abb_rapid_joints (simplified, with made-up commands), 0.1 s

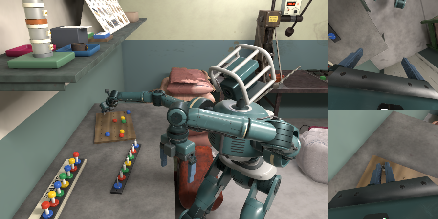R joints 93 98 -99 40 -115 49 42, 175 -949 42, 1 -71 -71, -100 -3 2, 12. L joints 124 12 -102 67 -57 99 -126, 492 43 232, 0 0 -100, 0 100 0, 110. Torso joints 239. Base. Camera 1004 509 752, -64 -66 -40, -72 70 0
T_ROB_R: MoveAbsJ [93.0,97.7,-98.9,40.3,-114.9,49.4,42.1], v10, fine, tool0;
T_ROB_R: g_MoveTo 11.9;
T_ROB_L: MoveAbsJ [124.2,11.7,-102.3,67.1,-57.4,98.9,-125.7], v10, fine, tool0;
T_ROB_L: g_MoveTo 110.0;
Set_torso [238.7];
Set_base [0.0,0.0,0.0];

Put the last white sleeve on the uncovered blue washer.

T_ROB_R: g_MoveTo 6.2;
Set_base [0.0,-0.1,0.0];
